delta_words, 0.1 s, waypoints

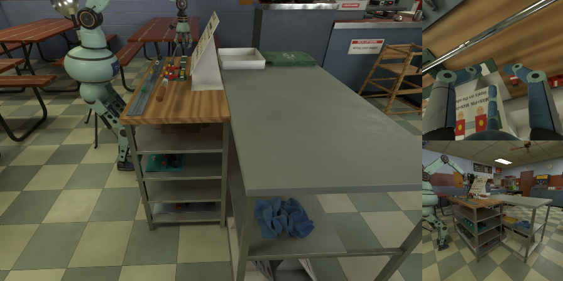R -184 377 1667, -2 100 -2, 80 3 60, 46, tips 0 -31 147, 27 16 147, -27 16 147. Base. Camera 1332, 0 56 83, 100 0 0

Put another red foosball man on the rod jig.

R right 58 down 25 away 78 tipnear 1 ccw 19 tipleft 1 open 1t500500500i500500500m500500500 B500500500
